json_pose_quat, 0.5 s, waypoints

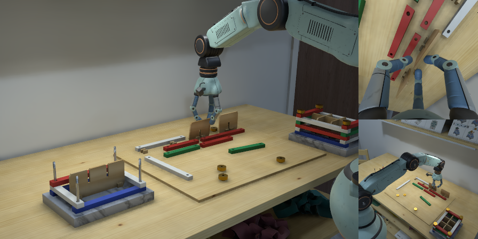R 663 -111 73, -1 0 -100, 100 -4 -1, 29, tips 0 -23 146, 20 11 147, -20 12 147. Base. Camera -398 964 514, 72 -64 -28, -66 -75 1
{"arm": {"position": [0.663, -0.111, 0.073], "rotation": [0.003, -0.721, -0.692, 0.003], "gripper": 0.029, "thumb": [0.000, -0.023, 0.146], "index": [0.020, 0.011, 0.147], "middle": [-0.020, 0.012, 0.147]}, "base": [0.000, 0.000, 0.000]}

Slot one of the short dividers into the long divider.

{"arm": {"gripper": 0.012, "thumb": [0.000, -0.013, 0.146], "index": [0.010, 0.006, 0.147], "middle": [-0.012, 0.007, 0.147]}}
